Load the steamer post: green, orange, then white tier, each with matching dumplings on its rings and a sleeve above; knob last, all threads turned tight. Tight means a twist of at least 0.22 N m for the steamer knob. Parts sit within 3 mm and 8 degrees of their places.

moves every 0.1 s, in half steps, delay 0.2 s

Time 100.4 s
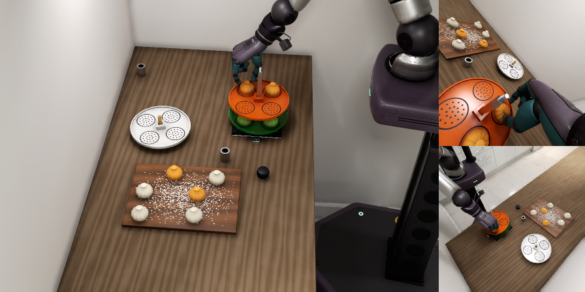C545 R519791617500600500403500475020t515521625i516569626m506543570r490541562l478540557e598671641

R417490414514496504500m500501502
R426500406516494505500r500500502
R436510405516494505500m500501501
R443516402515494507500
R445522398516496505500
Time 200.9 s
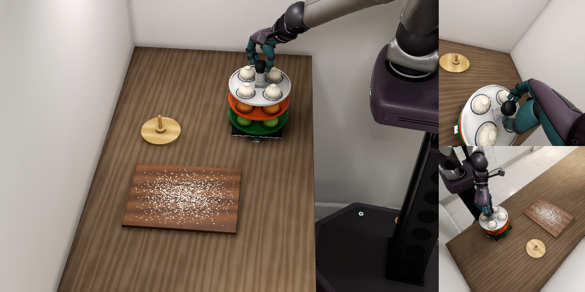C545 R530770607500600500437499577038t515520624i524573625m506573625r490541566l478540559e610664551

R502498504500508500500t500505500i500495500m500495500
R502498504500522500500
R501498503500556500500i500495500m500495500
R501500503500590500500t500499500i500495500m500495500
R502500501500614500500t501501500i499499500m500499500
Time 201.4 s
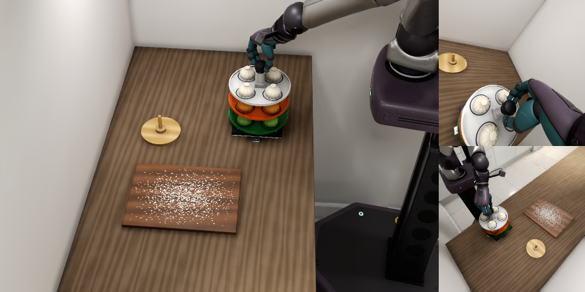C545 R530770608500600500443500582031t515523624i524569626m506569625r490540566l479539559e609666550

R502500501500622500500t501507499i499498499m500498499r500500499l500500499
R503500502500624500500t502512498i499496499m500496498r500500497l500500497
R503500502498624499500t502512498i499495499m500494498
R503500502498624499500r500500497l501500497
R503500502498624499500t502511498i499494499m500493498r500500497
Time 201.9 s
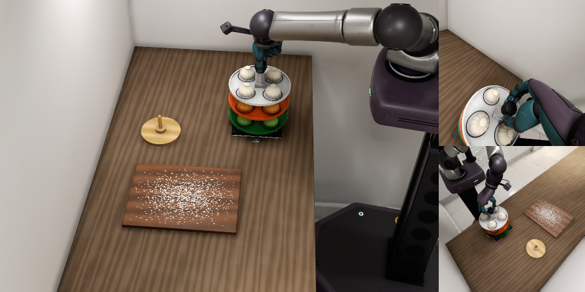C545 R530770608500600501526500596029t514524624i524568625m506569625r490540564l479539557e596688532

R503500502498624499500r500500497l501501498
R503500502497622501500r500500497l500500498
R503500502497608501500
R503500502497590501500r500501497l500500498
R503498502498556499500e468500541
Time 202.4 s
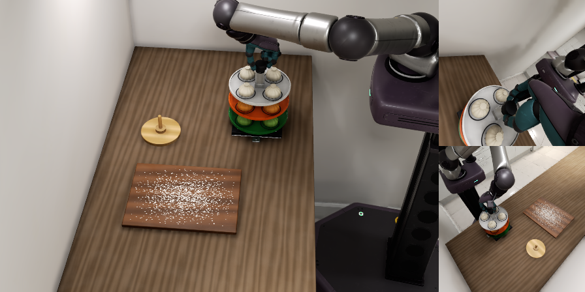C545 R530770608500600501594500535028t514525624i524568626m507568625r491540560l479540554e575700540

R503498502498528499500
Rr499501499l500501499
Rt502510498i500495499m499495498
Rt502508498i500496499r499501499l500501499
Rr500502499l500501499
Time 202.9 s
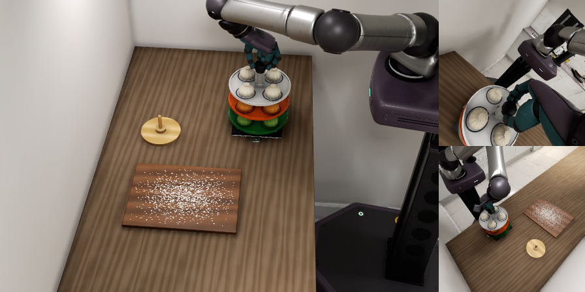C545 R530770607501600500600499502028t514524624i524568626m506568625r490541557l479540552e568701548

Rm500496499
R502500504
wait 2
R502500504499492502500t501504499i500498499m500498499
R502500504499478502500t501500500i500499500m500499500
R502500504499444502500t500498500i500502500m500502500
R503500502502410501500t500496500i500504500m500504500
R503498499502386501500
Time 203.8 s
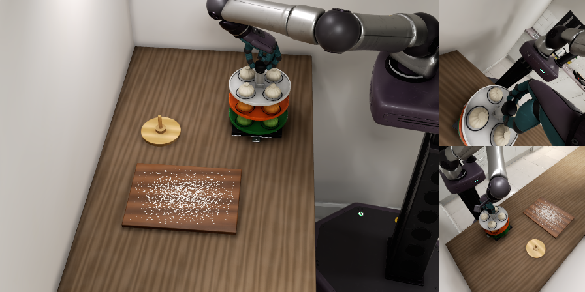C545 R530770608500600500600500507030t515523624i524568625m506568625r490543556l478541551e568701548

R504496498500378500500t500498500i500504500m500503500
R503498499500376500500r500499501l500500501e597456449
R503498502503376499500t500501500r500498503l500500503
R502498501502376501500r500497504l500499503
R502498501502374501500r500499506l501498505
